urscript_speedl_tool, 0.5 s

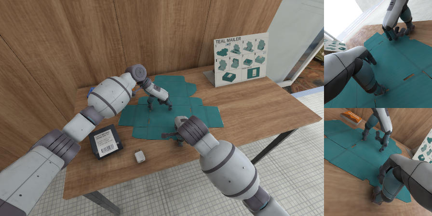R 87 652 405, 0 100 1, 2 0 100, 4, tips 24 23 133, 29 40 104, 8 55 92. L -10 630 576, 2 100 2, -100 2 8, 59, tips 19 -5 153, 19 -114 154, 8 -55 91. Base. Head 2 48. Camera 1450, 0 74 68, 100 0 0

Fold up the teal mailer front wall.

speedl(in_tool([0.001, 0.007, -0.003, 0.00, 0.00, 0.00]), a=5) # right
rq_move(247) # right
set_thumb([0.000, 0.000, 0.000]) # right
set_index([0.000, 0.000, 0.000]) # right
set_middle([0.000, 0.000, 0.000]) # right
speedl(in_tool([0.000, 0.000, 0.000, 0.00, 0.00, 0.00]), a=5) # left
rq_move(161) # left
set_thumb([0.000, 0.000, 0.000]) # left
set_index([0.000, 0.000, 0.000]) # left
set_middle([0.000, 0.000, 0.000]) # left
set_base([0.000, 0.000, 0.000])
set_head([0.00, 0.00])
